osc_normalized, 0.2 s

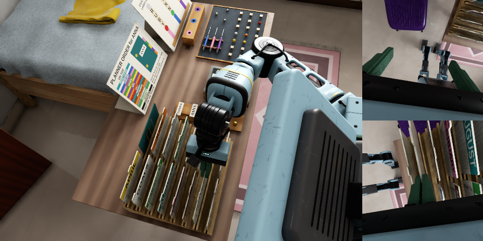R 429 -85 181, -1 40 -92, 100 1 -1, 2. L 370 225 389, 0 0 -100, 0 -100 0, 110. Base. Camera 356 151 1036, 20 -40 -89, -95 -29 -9

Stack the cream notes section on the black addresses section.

[0.000, 0.000, 0.009, 0.000, 0.000, 0.000, 1.00, 0.000, 0.000, 0.000, 0.000, 0.000, 0.000, -1.00, 0.000, 0.000, 0.000]
